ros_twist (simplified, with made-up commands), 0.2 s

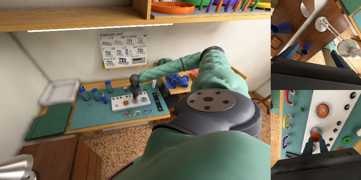R 556 -460 113, 0 0 -100, 100 1 0, 21. L 470 495 514, 0 0 -100, 0 -100 0, 110. Base. Head -43 46. Camera 117 -54 835, 50 -47 -73, -68 -73 0

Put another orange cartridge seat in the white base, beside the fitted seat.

right_twist: {linear: {x: -0.002, y: 0.000, z: -0.026}, angular: {x: 0.00, y: 0.00, z: 0.00}}
right_gripper: {position: 0.011}
left_twist: {linear: {x: 0.000, y: 0.000, z: 0.000}, angular: {x: 0.00, y: 0.00, z: 0.00}}
left_gripper: {position: 0.110}
cmd_vel: {linear: {x: 0.000, y: 0.000}, angular: {z: 0.00}}
head: {pan: 0.00, tilt: 0.00}
